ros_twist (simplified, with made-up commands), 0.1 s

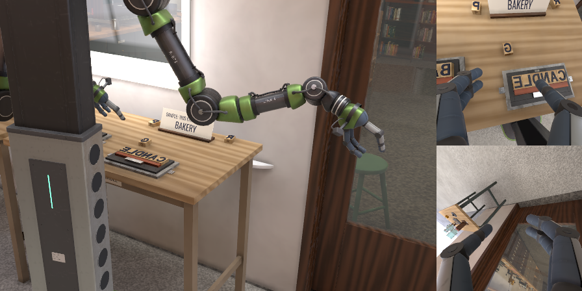R 91 -913 265, 4 -57 -82, 54 71 -46, 57, tips 0 -38 146, 12 37 146, -12 36 147. L 351 52 178, 49 -30 -82, -47 -88 4, 90, tips 0 54 145, 12 -53 147, -12 -53 147. Base. Camera -1246 -790 795, 89 23 -39, 26 -97 3

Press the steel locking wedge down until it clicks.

finished: true
